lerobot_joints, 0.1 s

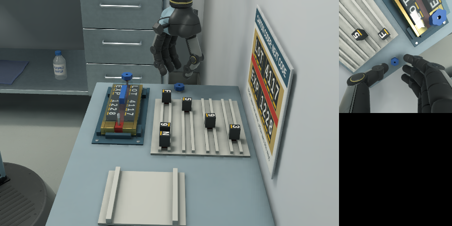R joints -68 62 -50 96 -121 -52 -4, 641 400 72, 0 -1 -100, -100 5 0, 36, tips 0 -31 176, 30 29 178, 0 29 178, -30 28 178. Torso joints 627. Base. Camera 1296 -446 572, -54 66 -52, 77 64 2
{"j1.pos": -68.1, "j2.pos": 62.4, "j3.pos": -50.2, "j4.pos": 95.9, "j5.pos": -121.0, "j6.pos": -52.1, "j7.pos": -4.0, "grip.pos": 24, "thumb_x.pos": 0.0, "thumb_y.pos": -30.7, "thumb_z.pos": 175.8, "index_x.pos": 30.3, "index_y.pos": 28.6, "index_z.pos": 178.4, "middle_x.pos": 0.0, "middle_y.pos": 28.6, "middle_z.pos": 177.7, "ring_x.pos": -30.3, "ring_y.pos": 28.4, "ring_z.pos": 178.1, "t1.pos": 627.3, "forward.pos": 0.0, "left.pos": 0.0, "turn_left.pos": 0.0}

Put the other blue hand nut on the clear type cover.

{"j1.pos": -67.2, "j2.pos": 64.0, "j3.pos": -48.5, "j4.pos": 95.4, "j5.pos": -119.7, "j6.pos": -50.4, "j7.pos": -6.2, "grip.pos": 24, "thumb_x.pos": 0.0, "thumb_y.pos": -30.3, "thumb_z.pos": 175.8, "index_x.pos": 30.3, "index_y.pos": 28.6, "index_z.pos": 178.5, "middle_x.pos": 0.0, "middle_y.pos": 28.8, "middle_z.pos": 177.6, "ring_x.pos": -30.3, "ring_y.pos": 28.2, "ring_z.pos": 177.9, "t1.pos": 627.5, "forward.pos": 0.2, "left.pos": 0.0, "turn_left.pos": 0.0}
